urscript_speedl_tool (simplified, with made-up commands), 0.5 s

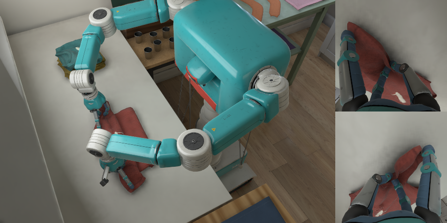R -264 1003 765, 17 98 2, 98 -17 4, 0, tips 0 -4 124, 83 0 118, 0 8 124, -84 0 118. L -170 1001 514, 13 99 10, -79 17 -60, 0, tips 0 5 125, 90 0 114, 0 -8 125, -87 0 116. Base. Camera 1799, 1 79 61, 100 -1 0

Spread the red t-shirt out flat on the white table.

right: speedl(in_tool([0.000, 0.012, -0.060, 0.09, 0.06, -0.11]), a=5)
right: rq_move(255)
right: set_thumb([0.000, 0.000, 0.000])
right: set_index([-0.009, 0.000, 0.003])
right: set_middle([0.000, 0.000, 0.000])
right: set_ring([0.014, 0.000, 0.007])
left: speedl(in_tool([0.002, -0.021, -0.060, -0.08, 0.03, 0.11]), a=5)
left: rq_move(255)
left: set_thumb([0.000, 0.000, 0.000])
left: set_index([-0.013, 0.000, 0.007])
left: set_middle([0.000, 0.000, 0.000])
left: set_ring([0.014, 0.000, 0.008])
set_base([0.000, 0.000, 0.000])
